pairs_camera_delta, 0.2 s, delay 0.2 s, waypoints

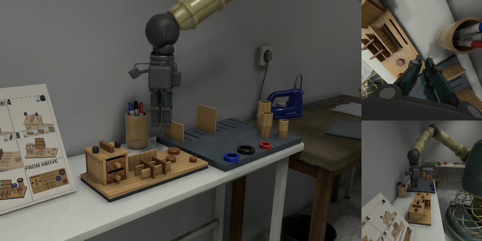R -52 -3 968, -3 96 28, 16 -27 95, 10. Camera 377, 2 -96 -28

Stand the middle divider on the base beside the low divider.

position x=+24 y=-23 z=+66 rotation rx=-0.2 ry=+29.1 rz=+8.5
